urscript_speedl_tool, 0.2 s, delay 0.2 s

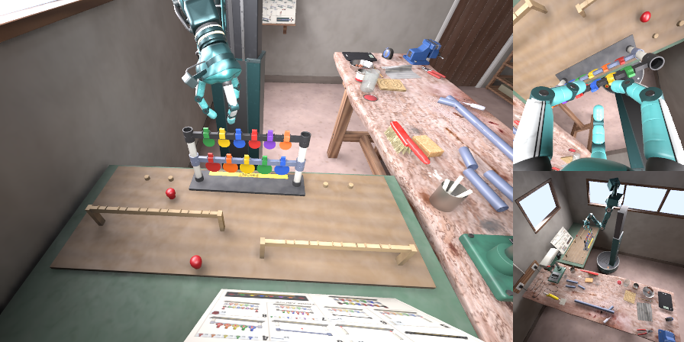R -77 309 520, 5 100 1, -50 1 87, 45, tips 0 -31 152, 27 16 153, -26 15 152. Base. Camera 612, 0 71 71, 100 -1 0

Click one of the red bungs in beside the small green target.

speedl(in_tool([0.215, 0.014, 0.173, -0.05, -0.02, 0.63]), a=5)
rq_move(177)
set_thumb([0.000, 0.000, 0.000])
set_index([0.000, 0.000, 0.000])
set_middle([0.000, 0.000, 0.000])
set_base([0.000, 0.000, 0.00])
